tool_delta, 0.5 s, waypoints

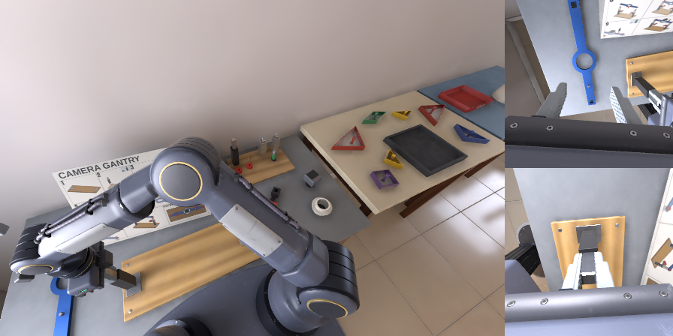R -375 601 119, 0 100 0, -41 0 91, 16. L -590 438 173, 0 100 0, 99 0 14, 62. Base. Camera 760, 0 78 63, 100 0 0

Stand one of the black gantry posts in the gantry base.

R500500513500500500484 L500500500
